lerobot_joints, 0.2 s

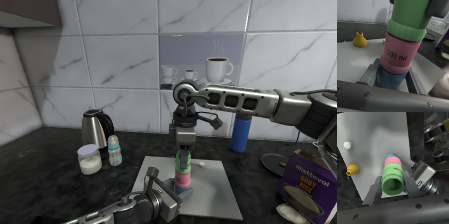R joints 104 47 -94 101 -79 95 168, 447 -205 153, 0 0 -100, -91 41 0, 42. L joints 62 10 -93 89 3 -15 -117, 448 -208 41, 37 -90 -26, -93 -38 0, 52. Torso joints 347. Base. Camera 126 -33 440, 88 -34 -35, -36 -93 0
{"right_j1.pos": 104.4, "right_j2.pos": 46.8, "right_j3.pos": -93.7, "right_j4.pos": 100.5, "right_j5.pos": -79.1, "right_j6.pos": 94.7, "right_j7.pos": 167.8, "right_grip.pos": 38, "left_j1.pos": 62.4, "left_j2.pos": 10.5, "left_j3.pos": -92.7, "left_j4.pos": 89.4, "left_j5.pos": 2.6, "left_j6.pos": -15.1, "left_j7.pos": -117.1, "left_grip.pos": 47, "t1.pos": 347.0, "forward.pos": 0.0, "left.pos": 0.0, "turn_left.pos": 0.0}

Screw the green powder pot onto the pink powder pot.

{"right_j1.pos": 104.3, "right_j2.pos": 46.8, "right_j3.pos": -93.8, "right_j4.pos": 100.5, "right_j5.pos": -79.2, "right_j6.pos": 94.5, "right_j7.pos": 167.9, "right_grip.pos": 30, "left_j1.pos": 62.5, "left_j2.pos": 10.4, "left_j3.pos": -92.9, "left_j4.pos": 89.2, "left_j5.pos": 2.9, "left_j6.pos": -15.3, "left_j7.pos": -117.0, "left_grip.pos": 38, "t1.pos": 346.7, "forward.pos": -0.1, "left.pos": 0.0, "turn_left.pos": 0.0}
